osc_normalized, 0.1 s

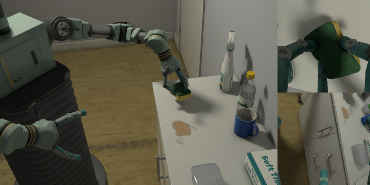R 454 -81 231, 0 79 -62, 96 17 23, 142, tips 0 -82 147, 71 41 147, -71 41 147. L 505 476 80, 54 -2 -84, -47 -84 -28, 45, tips 0 37 147, 19 -11 146, -26 -18 147. Camera 1124 -445 966, -54 56 -63, 76 65 -7

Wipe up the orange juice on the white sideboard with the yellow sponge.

[0.000, 0.000, 0.000, 0.000, 0.000, 0.000, -1.00, 0.000, 0.000, 0.000, 0.000, 0.000, 0.000, 0.000, 0.000, 0.000, 0.094, -0.082, -0.026, 0.003, 0.008, 0.033, 0.59, 0.000, 0.000, 0.000, 0.007, -0.003, 0.001, 0.000, 0.000, 0.000]
